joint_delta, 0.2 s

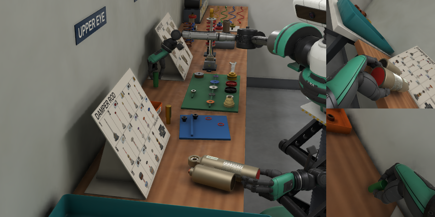R joints 54 80 -35 60 96 -57 -29, 529 -657 58, 1 -3 -100, 100 0 1, 11, tips 18 30 124, 16 66 126, 7 46 62, -10 43 56, -22 42 51. L joints -13 26 2 119 3 -4 109, 524 234 25, 70 -72 -4, -72 -70 -1, 48, tips 16 -12 125, 25 -76 125, 7 -74 126, -10 -43 56, -22 -42 51. Torso joints 173. Base. Camera 1161 1252 767, -30 -87 -40, -94 33 0

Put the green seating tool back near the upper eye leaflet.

R483506498509507523500489t501517495i502483495m500500500r500499500l500500500 L499501501499501502501485t504456487i497524493m499518494r500500500l501501501 B500500500
